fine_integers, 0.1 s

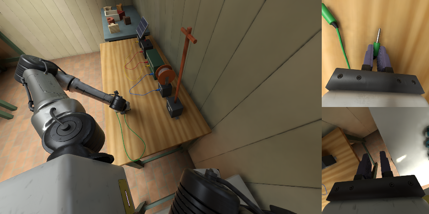R 296 -30 337, 43 -21 -88, -44 -90 0, 23. L 146 542 19, 8 38 -92, 98 -22 0, 13. Base. Head 63 57. Camera 192 62 678, 25 48 -84, 89 -45 0
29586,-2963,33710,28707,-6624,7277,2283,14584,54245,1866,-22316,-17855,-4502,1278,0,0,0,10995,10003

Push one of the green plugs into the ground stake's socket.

29590,-2994,33732,28704,-6622,7278,2283,14907,54097,3532,-22477,-17677,-4558,0,4,8,0,10991,10002
